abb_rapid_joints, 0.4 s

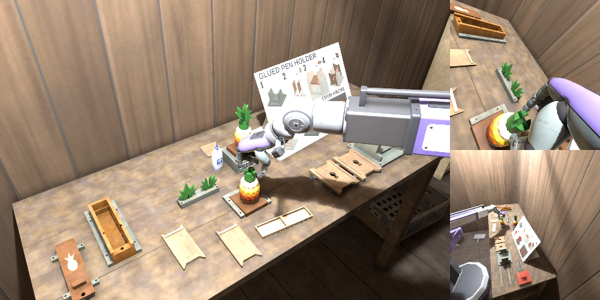R joints -53 83 99 -6 -47 10, 465 546 125, 0 -2 -100, 70 71 -1, 21, tips 15 19 122, 15 75 123, 7 35 83, -9 30 76, -17 31 67. Torso joints 697. Base. Camera -199 818 756, 75 -23 -62, -29 -96 -1
MoveAbsJ [-52.7,83.2,99.2,-6.4,-47.4,9.8], vmax, fine, tool0;
g_MoveTo 20.9;
Set_thumb [15.2,19.1,121.7];
Set_index [15.1,75.2,122.7];
Set_middle [6.8,34.8,83.0];
Set_ring [-8.5,30.1,75.7];
Set_little [-17.5,31.5,67.1];
Set_torso [696.8];
Set_base [0.0,0.0,0.0];

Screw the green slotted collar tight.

MoveAbsJ [-44.4,83.7,150.2,32.6,-64.4,-63.3], vmax, fine, tool0;
g_MoveTo 21.5;
Set_thumb [15.4,19.2,121.8];
Set_index [14.7,75.4,122.7];
Set_middle [6.7,35.9,87.0];
Set_ring [-9.1,31.3,77.3];
Set_little [-17.6,32.7,69.9];
